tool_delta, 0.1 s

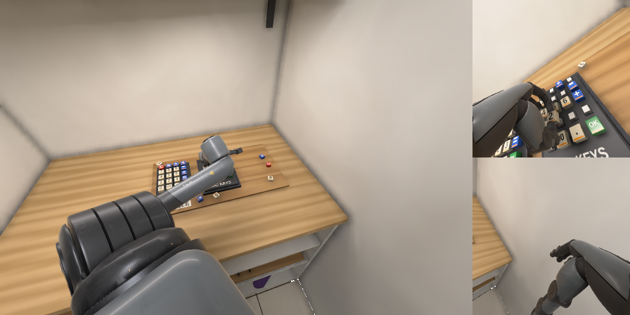R 340 199 133, 0 100 0, 77 0 64, 96, tips 17 -13 122, 29 106 123, 6 107 125, -18 107 121. L -101 549 537, -1 100 -1, 44 0 -90, 7, tips 16 -30 107, 25 -61 109, 6 -45 63, -14 -43 56. Base. Head 50 42. Camera 607, 0 67 75, 100 0 0

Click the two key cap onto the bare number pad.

L501501505502500496493t503483491i499518489m500500500r500501501 B500500500
